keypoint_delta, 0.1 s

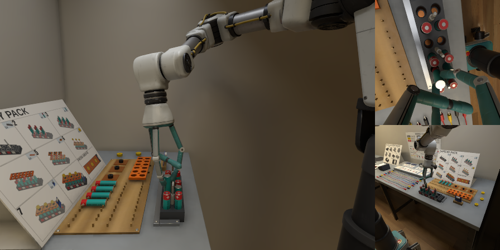R -45 259 512, 16 98 -11, 77 -20 -60, 41, tips 0 53 154, 13 5 202, -13 4 201. Base. Camera 351, 1 21 98, 100 -5 0

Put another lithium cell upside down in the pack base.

R504505495505497499482507517t500500500i489498497m511499497 B500500500
